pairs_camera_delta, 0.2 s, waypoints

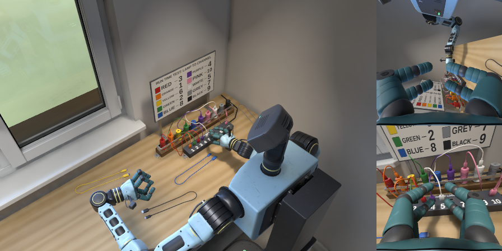R 134 39 1645, -65 -36 67, 76 -36 54, 19, tips 19 -18 131, 19 18 131, -19 18 131, -19 -18 131. L -135 224 1254, 91 -30 27, 9 81 58, 20, tips 19 18 109, 19 -18 109, -19 -18 109, -19 18 109. Base. Camera 1294, -2 -71 -70

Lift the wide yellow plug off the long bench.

R: position x=-15 y=-7 z=-21 rotation rx=-5.8 ry=+0.9 rz=-15.5 grip=+2 thumb thumb_x=+0 thumb_y=-1 thumb_z=+0 index index_x=+0 index_y=+1 index_z=+0 middle middle_x=+0 middle_y=+1 middle_z=+0 ring ring_x=+0 ring_y=-1 ring_z=+0 | L: position x=+0 y=+0 z=+1 rotation rx=+0.0 ry=-0.1 rz=+0.0 grip=-1 thumb thumb_x=+0 thumb_y=-1 thumb_z=+0 index index_x=+0 index_y=+0 index_z=+0 middle middle_x=+0 middle_y=+0 middle_z=+0 ring ring_x=+0 ring_y=-1 ring_z=+0 | base forward=+0 left=+0 turn_left=+0.0
